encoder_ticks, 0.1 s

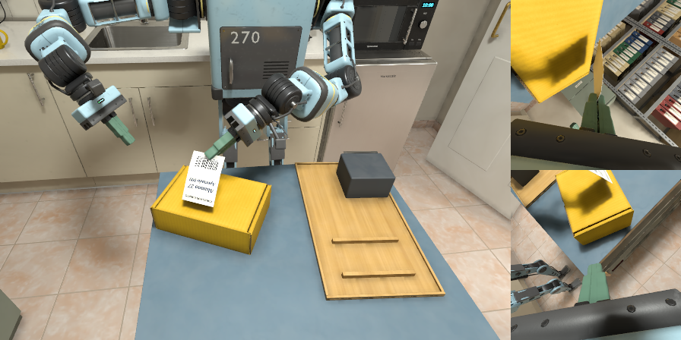R joints 86 78 -82 100 114 -60 -43, 456 -381 159, 24 53 -82, 84 -54 -10, 0. L joints 66 -3 -51 71 57 -51 97, 569 -175 184, 34 -79 -51, 57 -26 78, 0. Torso joints 503. Base. Camera 1136 -159 612, -76 11 -64, 12 99 3
3031,2941,1111,3182,3343,1366,1555,0,2802,2018,1471,2859,2693,1463,3154,0,503,0,0,2048

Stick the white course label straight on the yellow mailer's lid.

3031,2941,1111,3181,3344,1366,1555,0,2803,2010,1471,2847,2693,1469,3150,0,503,0,0,2048
